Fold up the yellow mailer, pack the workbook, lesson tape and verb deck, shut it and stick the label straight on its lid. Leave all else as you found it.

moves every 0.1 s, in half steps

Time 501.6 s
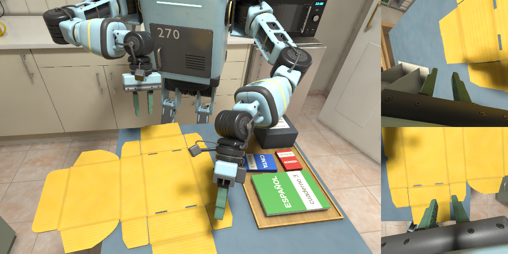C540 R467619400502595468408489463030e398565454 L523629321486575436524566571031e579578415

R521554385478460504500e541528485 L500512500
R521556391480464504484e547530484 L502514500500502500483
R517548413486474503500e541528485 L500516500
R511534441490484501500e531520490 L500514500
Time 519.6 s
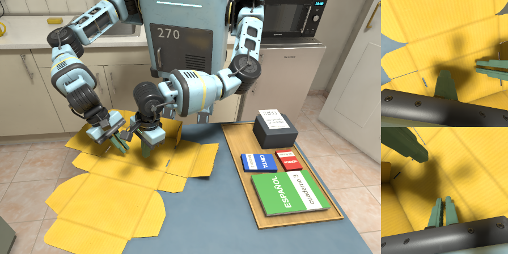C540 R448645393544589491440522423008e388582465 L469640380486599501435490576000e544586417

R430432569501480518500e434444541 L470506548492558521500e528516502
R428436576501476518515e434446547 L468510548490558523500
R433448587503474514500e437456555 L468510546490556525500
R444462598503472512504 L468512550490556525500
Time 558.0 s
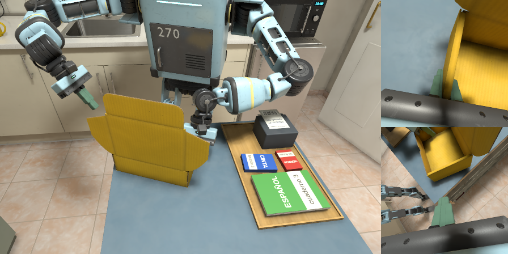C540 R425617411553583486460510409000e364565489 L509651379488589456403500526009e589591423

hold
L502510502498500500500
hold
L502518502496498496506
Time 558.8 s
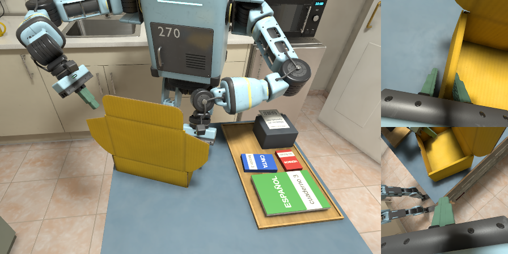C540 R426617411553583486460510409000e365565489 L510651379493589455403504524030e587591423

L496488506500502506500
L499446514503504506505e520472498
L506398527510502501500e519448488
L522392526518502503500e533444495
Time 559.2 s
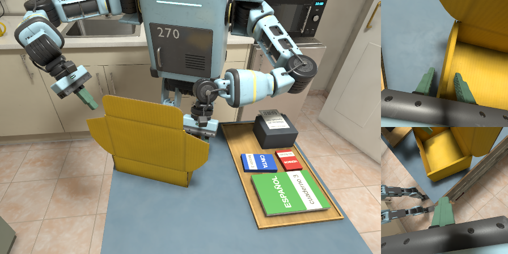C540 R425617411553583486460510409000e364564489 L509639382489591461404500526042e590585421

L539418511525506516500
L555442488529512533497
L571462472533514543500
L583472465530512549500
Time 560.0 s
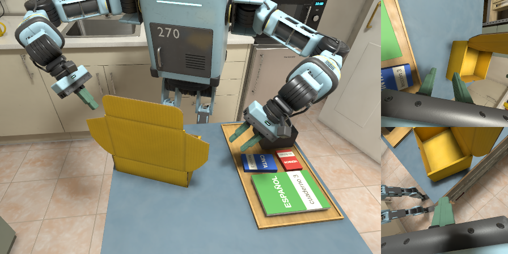C540 R425617411553583486460510409000e364565489 L542621373438578494423440522035e620577440

L618506480506470529500
L622510480506464527500e545478558
R500502500 L622512480506464527500e538476551
L624512478504464524497
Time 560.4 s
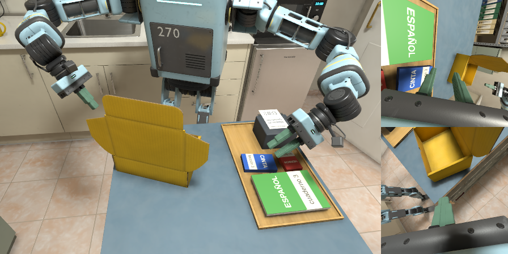C540 R425617411553583486460510409000e365564489 L569622368426564479435424501035e630573452

L624514478506462525500
L626508478504462526500
L626514478504464526500
L611524473504468522500
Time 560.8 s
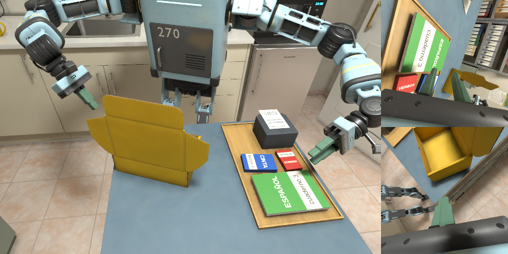C540 R425617411553583486460510409000e364565489 L597625363423550460453414483032e633572458

L591542465503474516500e473562482
L559556463501482510497e457580466
L527566468e445574455
L504550476e453550458
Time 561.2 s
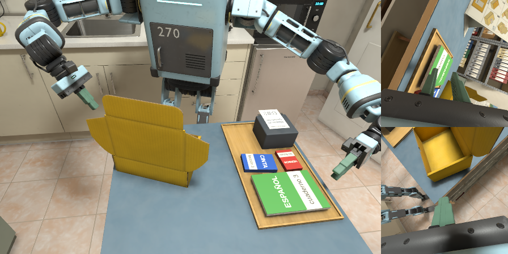C540 R425618411553583486460510409000e365565489 L611635356425544450463410476029e625587451

L495524490
L496504498500500500500
hold
hold
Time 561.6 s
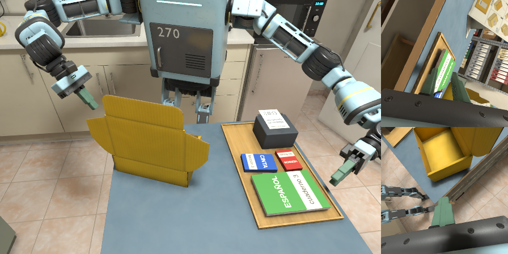C540 R425617411553583486460510409000e364565489 L611638355425544450464410476029e622589449

hold
hold
L500500500
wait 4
L500500502
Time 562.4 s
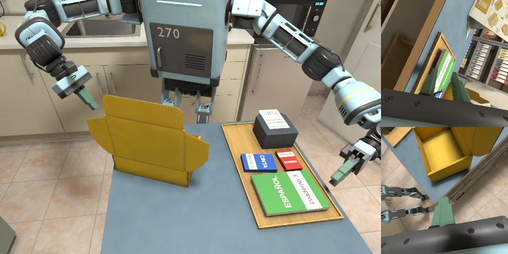C540 R425618411553583486460510409000e364565489 L611638355425544450464410476029e622589449

hold
hold
L498500500
hold
L498504500
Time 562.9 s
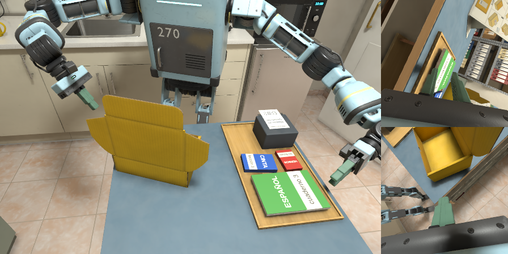C540 R425618411553583486460510409000e364565489 L611638355425544450464410476029e622589449

L488520501500498500500
L474536500500496500500e493526509
L472538500
L478532498500498500500
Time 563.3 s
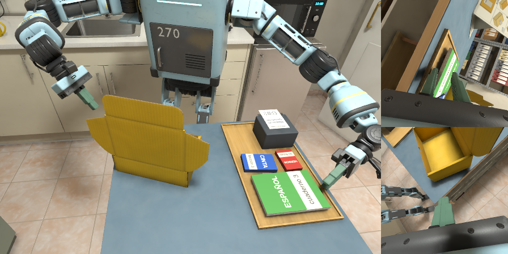C540 R425618411553583486460510409000e365565489 L606644355426544449464410475029e621593450

L480526498
L476532498502500500503
L476532498
hold
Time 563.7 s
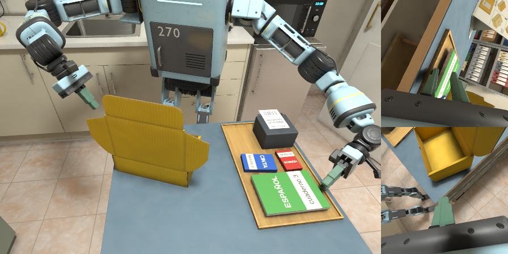C540 R425618411553583486460510409000e365565488 L606645355427543446464410476026e621594451

hold
hold
hold
hold
L466526495
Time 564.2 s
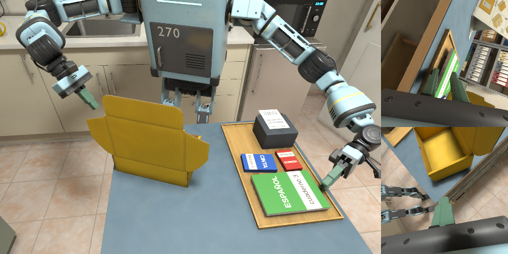C540 R425618411553583486460510409000e365565489 L606645355427543446464410476026e621594451

L458520495
L462518495
L470518498504502500483
L472510498500504500500
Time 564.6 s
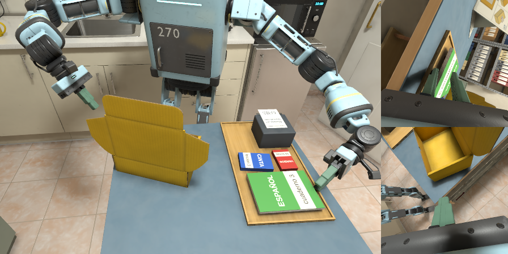C540 R425618411553583486460510409000e364565489 L600646354426543448464410476020e622595452

L494492496494502496480
L498464496488502495500
L496452502485502493500e522486524
L486444501485504493500
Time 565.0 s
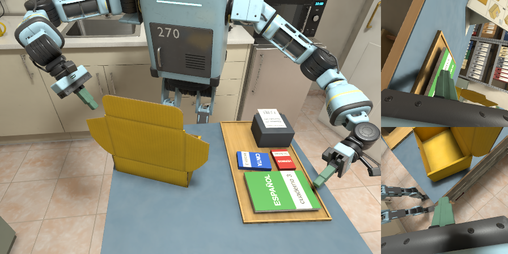C540 R425617411553583486460510409000e364564489 L598640354427542446460410483000e625593456

L480436498485506489500
L474434496490504481500
L468432495496504472500
L462430497503504466500
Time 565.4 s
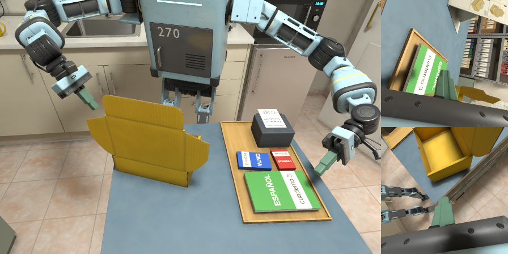C540 R425617411553583486460510409000e365564489 L593625353432548445447416492000e631583459

L462426495505502462500
L464420495505500464500
L470418496504500470500
L478432496502500476500
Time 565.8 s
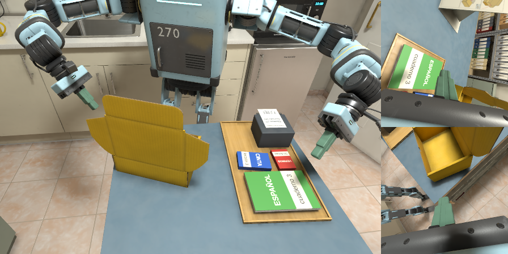C540 R425618411553583486460510409000e365564489 L585607352446566447427432490000e633571456

L484452497501500482500
L490476497
hold
hold
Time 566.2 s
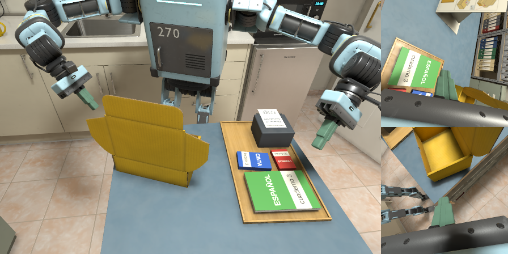C540 R425618411553583486460510409000e365564489 L583601352452570448422438490000e632570454

L500500500500500500500
hold
hold
L508520501506500504510
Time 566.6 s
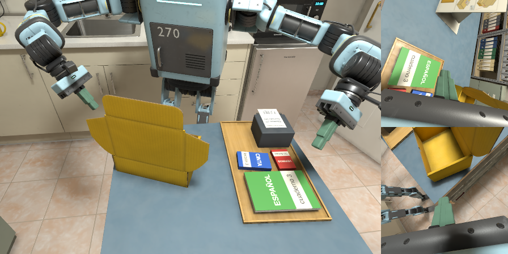C540 R425618411553583486460510409000e365564489 L583601352451570448422438489000e632570454

L518542501511502509514
L530568502517504513500
L538586505520504520509
L542598505522504522500
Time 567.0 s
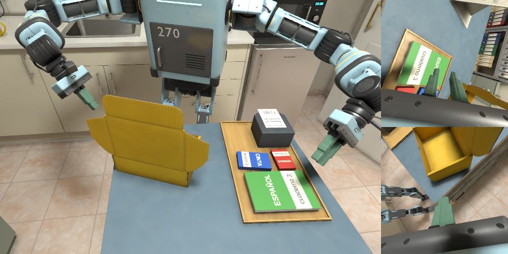C540 R425618411553583486460510409000e365564489 L590617352442570459430431482023e630575452

L542596503522504522507
L536592503520504520500
L526584504517502515500
L512570503509500511500
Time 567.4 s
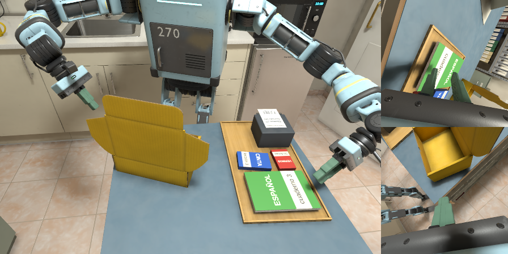C540 R425618411553583486460510409000e365564489 L597636353431566470439425474030e621586445

L502558502502500506500
L500534500
hold
L500500500500500500500
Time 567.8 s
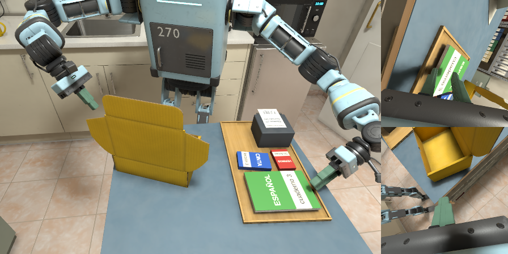C540 R425618411553583486460510409000e365564489 L597642353430565470441424474030e617590443

hold
L500502500
L498510504500496500500
L495520508
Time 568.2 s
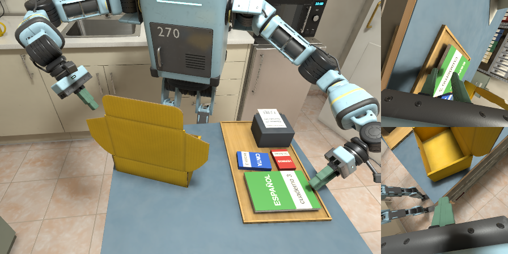C540 R425618411553583486460510409000e365564489 L596644354430564469441424473030e617591444

L495524508500496502500
L492520501498498506500
L486512499491500517500
L480502500486500529500
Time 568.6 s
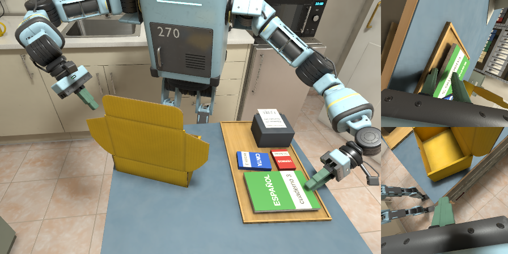C540 R425618411553583486460510409000e365564489 L595646354425556465449417476030e616594445

L484500501490500521500
hold
hold
hold
hold
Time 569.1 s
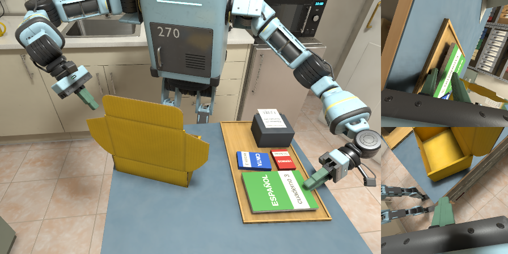C540 R425618411553583486460510409000e365565489 L593646354422551463454414479030e615596445

L494506500500500504500
hold
L490508499500500502500
L488506499498500502494e504500504
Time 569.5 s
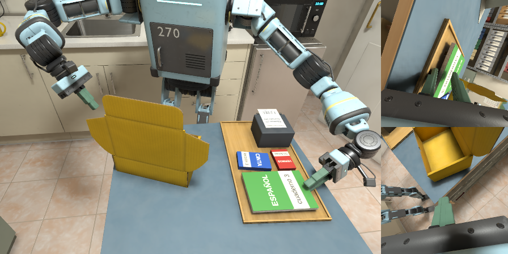C540 R425618411553583486460510409000e365564489 L593646355421549462456413479029e615597446

L486494497494500500500
L488480497490502497492
L494456496488502497500
L492450499488502495500
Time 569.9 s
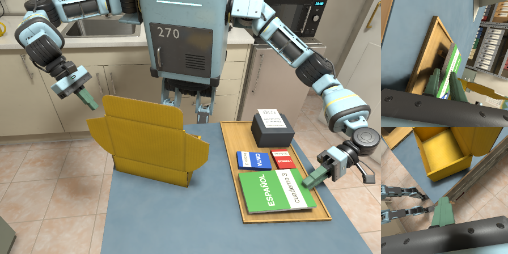C540 R425618411553583486460510409000e364565489 L591642354422548460454412485022e619595449

L486446501491502491500
L480442500491504487500
L472442500493504481500
L464444497496504476497
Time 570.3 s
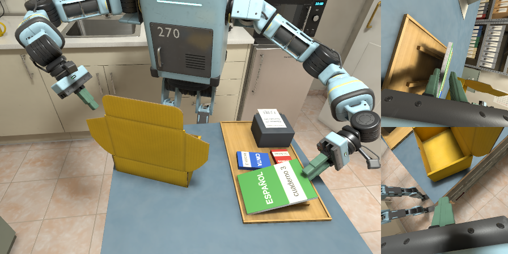C540 R425618411553583486460510409000e365565489 L587630354426553459445417492022e625588453

L460446497498502470500
L458450497501502468500
L456456496503502466500
L456462494503502466500
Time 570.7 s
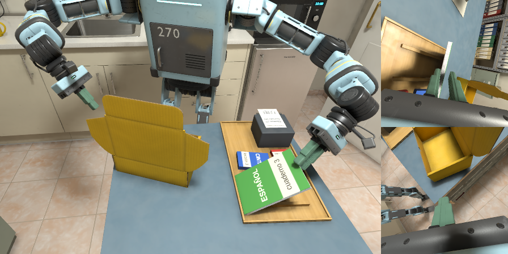C540 R425618411553583486460510409000e365565489 L577619353440569460427432493019e627580451

L464476493500500476500
L474492494499500488500
L486502497
hold
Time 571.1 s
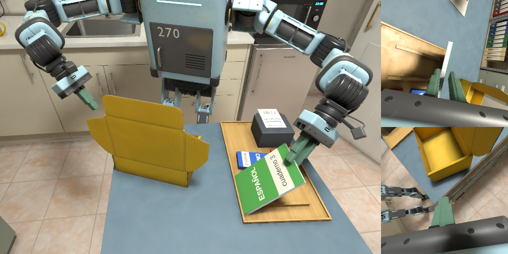C540 R425618411553583486460510409000e365565489 L572616352449576460419442493019e625579447

hold
hold
L496502496498504506497
L495506494495506512500
